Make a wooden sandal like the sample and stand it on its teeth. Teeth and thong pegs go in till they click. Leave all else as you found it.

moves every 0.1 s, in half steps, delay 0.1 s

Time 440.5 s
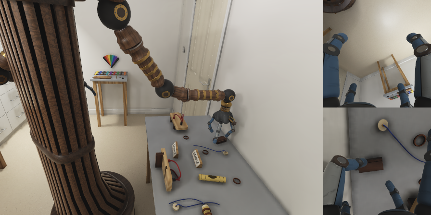C527 R611671499500600500413500549080t500450679i645500658m500550679r356500660e509586479 L342650575493594534409508460195t500610679i610500679m500390679r390500679e295575461

hold
hold
hold
R498498500500500500500
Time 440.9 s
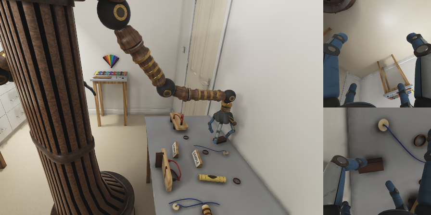C527 R611671499500600500413500549080t500450679i645500658m500550679r356500660e509586479 L342650575493594534409508460195t500610679i610500679m500390679r390500679e295575461

hold
R500508500
R502520500
R504534500
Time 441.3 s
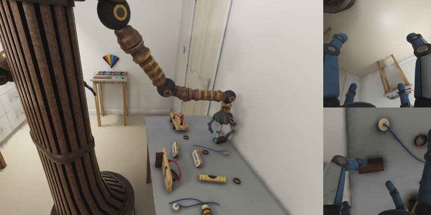C527 R611674499500600500413500549080t500450679i645500658m500550679r356500660e511585479 L342650575493594534409508460195t500610679i610500679m500390679r390500679e295575461

R504544502
R502546502
R500538500
R498528498
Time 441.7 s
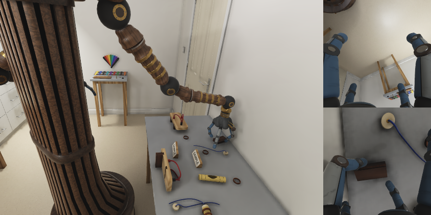C527 R612684500500600500413500549080t500450679i645500658m500550679r356500660e515582478 L342650575493594534409508460195t500610679i610500679m500390679r390500679e295575461

R496516498
hold
R498500498
R498498500
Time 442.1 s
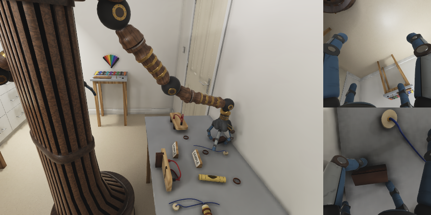C527 R612687499500600500413500549080t500450679i645500658m500550679r356500660e516582478 L342650575493594534409508460195t500610679i610500679m500390679r390500679e295575461

Rt500504500m500497500r498500498
Rt500506500m500495500
Rt500506500m500495500
Rt500506500m500495500
Rt500506500m500495500
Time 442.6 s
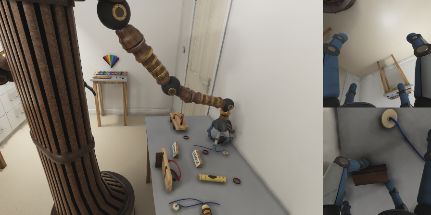C527 R612687499500600500413500549069t500457679i645500658m500545679r357500661e516582478 L342650575493594534409508460195t500610679i610500679m500390679r390500679e295575461

Rt500506500m500495500
Rt500506500m500495500
Rt500506500m500495500
Rt500502499m500499499
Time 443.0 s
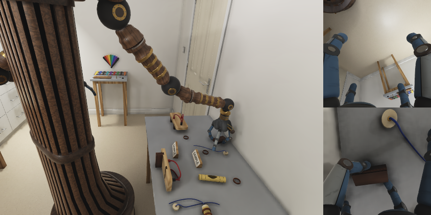C527 R612687499500600500413500549056t500464680i645500658m500540679r357500661e516582478 L342650575493594534409508460195t500610679i610500679m500390679r390500679e295575461

Rt500503498i498500502m500495498r498500498
Rt500505497i493500506m500491496r502500502
Ri492500506m500492497r506500505
Rt500505498i492500506r508500506
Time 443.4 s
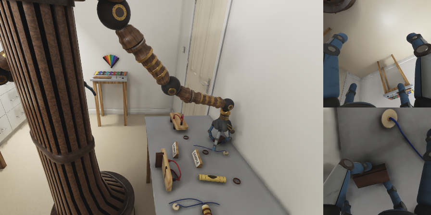C527 R612687499500600500413500549047t500468678i641500661m500535677r359500662e516582478 L342650575493594534409508460195t500610679i610500679m500390679r390500679e295575461

Ri492500506m500497499r508500506
Ri492500505r506500505
Ri492500505m500496499r507500504
Ri492500505r504500502
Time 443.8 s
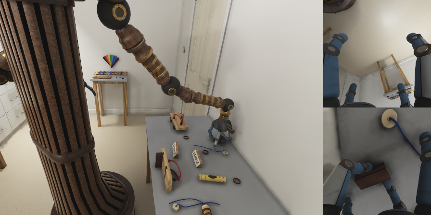C527 R612687499500600500413500549046t500469677i631500669m500534677r368500669e516582478 L342650575493594534409508460195t500610679i610500679m500390679r390500679e295575461

Ri492500505
Ri491500505
R496496500i491500504
Ri493500503
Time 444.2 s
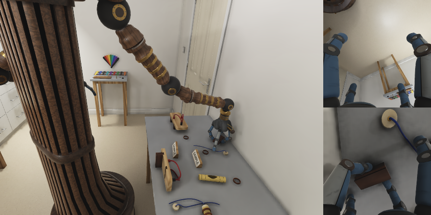C527 R612686499500600500413500549046t500469677i621500675m500534677r377500675e516582478 L342650575493594534409508460195t500610679i610500679m500390679r390500679e295575461

R496496500
hold
hold
R490498499e491504509
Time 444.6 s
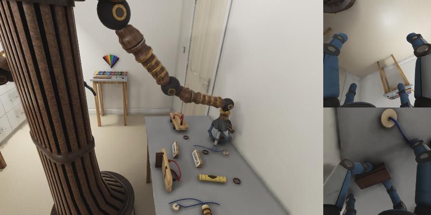C527 R612686500500600500413500549046t500469677i616500677m500534677r377500675e515582478 L342650575493594534409508460195t500610679i610500679m500390679r390500679e295575461

R480498502r494500496
R464496503
R454496504
R450496504
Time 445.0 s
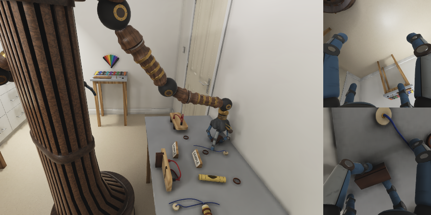C527 R606686500500600500413500549046t500469677i616500677m500534677r377500674e507588479 L342650575493594534409508460195t500610679i610500679m500390679r390500679e295575461

R452498504
R462498501
R476498502
R490498501
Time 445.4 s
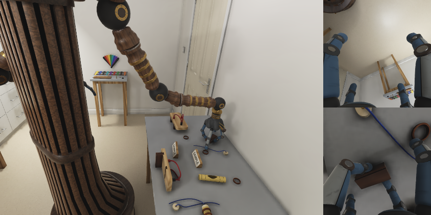C527 R598686501501600500413501549046t500469677i616500677m500534677r376500674e498593478 L342650575493594534409508460195t500610679i610500679m500390679r390500679e295575461

hold
hold
hold
R498500498
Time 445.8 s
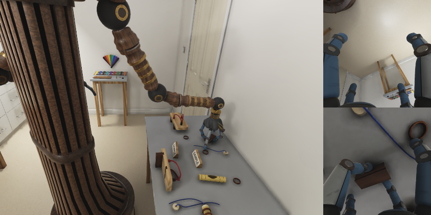C527 R597686501500600500413500549046t500469677i616500677m500534677r376500674e498593477 L342650575493594534409508460195t500610679i610500679m500390679r390500679e295575462

R498502500t500503499m499496499r496500497
R498502500t500501500m500499500r498500499
Rt500499500m500501500r499500500
Rt500499500m500501500
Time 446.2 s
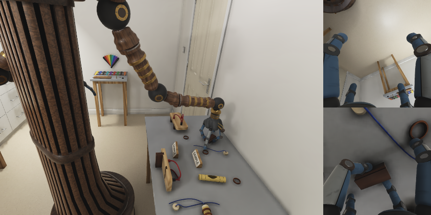C527 R597686501500600500413500549047t500468678i616500676m500535678r376500675e498593478 L342650575493594534409508460195t500610679i610500679m500390679r390500679e295575461

Rt500498500m500502500
Rt500497500m500503500r501500500
Rt500495500i505500498m500503500r496500498
Ri506500497m500501500r495500497
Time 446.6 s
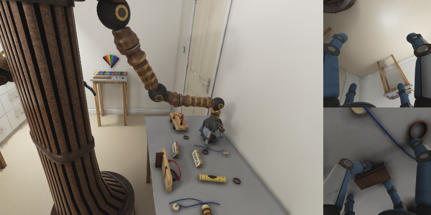C527 R597687501500600500413500549054t500464678i617500676m500538678r376500674e498593478 L342650575493594534409508460195t500610679i610500679m500390679r390500679e295575461

R496498498502502500500t500497500i512500494m500501500r492500495
R490498495502520500500t500498501i516500491m500501501r487500491
R483498491500538500500t500498501i516500490m500502501
R481498490500546500500t500498501i515500489r491500493
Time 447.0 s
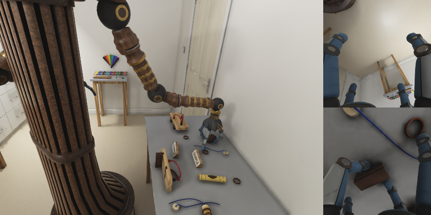C527 R595687500500600500421500561059t500461679i634500667m500539678r363500665e496594477 L342650575493594534409508460195t500610679i610500679m500390679r390500679e295575461

R483498489500544500500i510500492r494500495
R487498493500526500500i507500494m500501500
R496498498r495500496
Ri502500498r495500496
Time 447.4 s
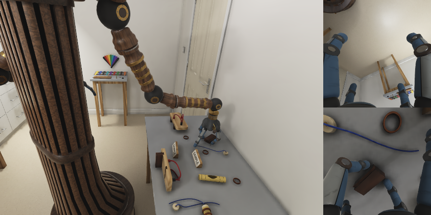C527 R593687499500600500436500577061t500460679i645500658m500540678r358500661e493596477 L342650575493594534409508460195t500610679i610500679m500390679r390500679e295575462

R500498500
Rr498500498
R498498498500498500500r498500498
R500498496500496500500r497500497
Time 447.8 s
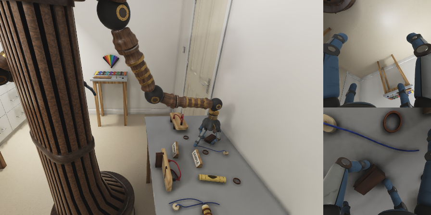C527 R593687499500600500435500576061t500460679i645500658m500540678r356500660e493596477 L342650575493594534409508460195t500610679i610500679m500390679r390500679e295575462

R499498494500496500500
R502498496500496500500
hold
hold
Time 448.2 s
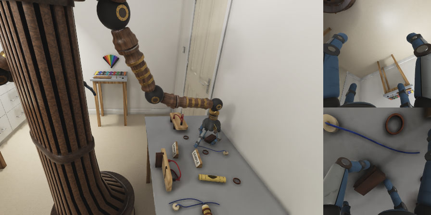C527 R593687498500600500433500574061t500460679i645500658m500540678r356500660e494595477 L342650575493594534409508460195t500610679i610500679m500390679r390500679e295575462

hold
Rt500505500m500496500r498500498
R498498498
Rt500505500m500496500
Rt500505500m500496500r497500497
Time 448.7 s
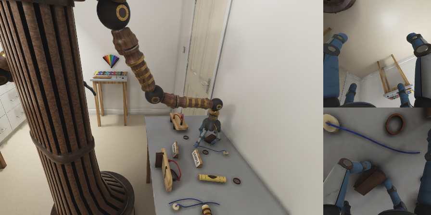C527 R593687498500600500433500574052t500465679i645500658m500537678r357500661e494595476 L342650575493594534409508460195t500610679i610500679m500390679r390500679e295575462

Rt500505500m500496500
Rt500505500m500496500
Rt500505500m500496500
Rt500503500m500496500
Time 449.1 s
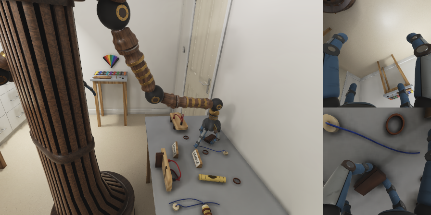C527 R593687498500600500433500574043t500471679i645500658m500533679r358500661e494595476 L342650575493594534409508460195t500610679i610500679m500390679r390500679e295575462

Rt500502499i498500502m500497499r497500497
Ri496500504r499500499
Ri495500504r500500499
Ri494500505r500500499
hold
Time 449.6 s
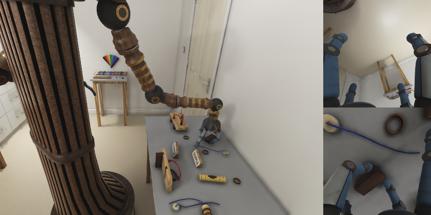C527 R593687498500600500433500574043t500470679i641500662m500533679r361500664e494595477 L342650575493594534409508460195t500610679i610500679m500390679r390500679e295575462

hold
R498486498i498500502r496500496
R498472498
R498456500
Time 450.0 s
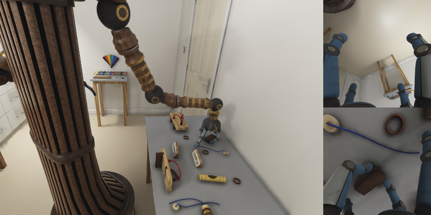C527 R593685498500600500433500574043t500470679i638500664m500533679r365500666e493596476 L342650575493594534409508460195t500610679i610500679m500390679r390500679e295575462

R498442500i501500499
R498434500i503500498e497498512
R498438500
R498452500i500500499
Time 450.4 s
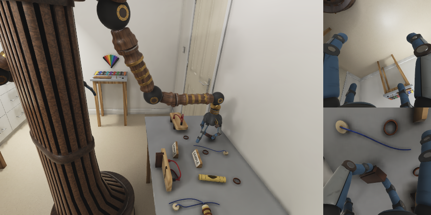C527 R593672498500600500433500574043t500470679i639500664m500533679r365500667e491596478 L342650575493594534409508460195t500610679i610500679m500390679r390500679e295575461

R498468498
R500482498i498500501
hold
hold
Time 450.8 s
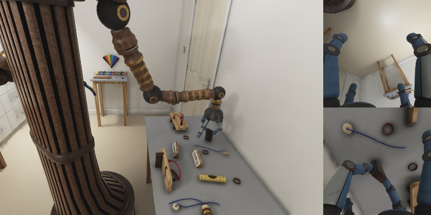C527 R593666498500600500433500574043t500470679i638500664m500533679r365500667e491596478 L342650575493594534409508460195t500610679i610500679m500390679r390500679e295575462

hold
R500500500496500504500t500504498m500494497
R500502502493500509500t500513493i498500502m500481491r495500496
R502502504487500513500t500523487i494500504m500468481r498500498
